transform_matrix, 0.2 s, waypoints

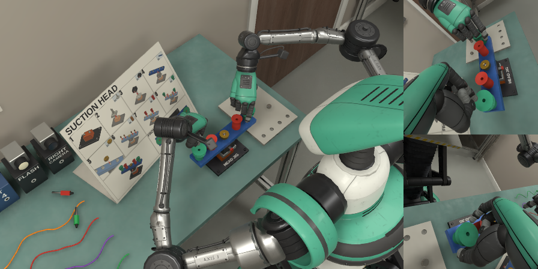R 420 -54 994, -1 -2 -100, -65 76 -1, 36, tips 14 12 124, 15 80 125, 7 44 69, -10 41 60, -22 40 55. L 422 155 1029, 0 0 -100, -35 94 0, 0, tips 21 -44 80, 17 -48 125, 6 -43 75, -10 -41 66, -22 -39 60. Base. Camera -102 610 2099, 41 -37 -83, -68 -74 -1
right matrix: -0.758 -0.652 -0.005 0.420 -0.652 0.758 -0.019 -0.054 0.016 -0.011 -1.000 0.994; gripper: 0.036; thumb: 0.014 0.012 0.124; index: 0.015 0.080 0.125; middle: 0.007 0.044 0.069; ring: -0.010 0.041 0.060; little: -0.022 0.040 0.055
left matrix: -0.937 -0.349 0.003 0.422 -0.349 0.937 0.001 0.155 -0.003 0.000 -1.000 1.029; gripper: 0.000; thumb: 0.021 -0.044 0.080; index: 0.017 -0.048 0.125; middle: 0.006 -0.043 0.075; ring: -0.010 -0.041 0.066; little: -0.022 -0.039 0.060
base: 0.000 0.000 0.000

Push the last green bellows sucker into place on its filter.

right matrix: -0.757 -0.653 -0.008 0.419 -0.653 0.757 -0.021 -0.055 0.020 -0.010 -1.000 1.014; gripper: 0.034; index: 0.015 0.082 0.125; middle: 0.006 0.043 0.074; ring: -0.010 0.041 0.063; little: -0.022 0.040 0.058
left matrix: -0.935 -0.354 0.009 0.415 -0.354 0.935 0.001 0.176 -0.009 -0.002 -1.000 1.068; thumb: 0.021 -0.044 0.081; middle: 0.006 -0.044 0.075
base: 0.000 0.000 -0.001
